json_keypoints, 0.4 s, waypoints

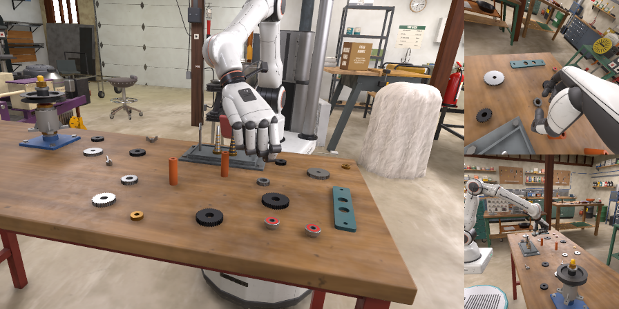R 587 178 59, -13 8 -99, 62 79 -2, 21, tips 24 37 155, 24 96 157, 9 62 105, -14 57 93, -30 55 84. Base. Camera 1264 430 334, -84 -41 -35, -46 89 5
{"arm": {"points": [602.5, 168.4, 177.4, 574.8, 161.7, 59.0, 599.9, 193.9, 58.4], "thumb": [24.1, 36.7, 154.6], "index": [23.8, 95.9, 156.8], "middle": [9.1, 61.8, 105.0], "ring": [-13.7, 56.6, 93.4], "little": [-30.3, 55.4, 84.2]}, "base": [0.0, 0.0, 0.000]}

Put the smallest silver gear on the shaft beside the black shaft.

{"arm": {"points": [619.7, 190.4, 118.2, 593.9, 185.6, -0.7, 620.1, 216.9, -0.6], "thumb": [24.0, 36.7, 154.6], "index": [24.5, 95.8, 156.0], "middle": [9.1, 61.9, 105.2], "ring": [-13.8, 56.8, 93.5], "little": [-30.1, 55.4, 84.2]}, "base": [0.0, -0.1, 0.000]}
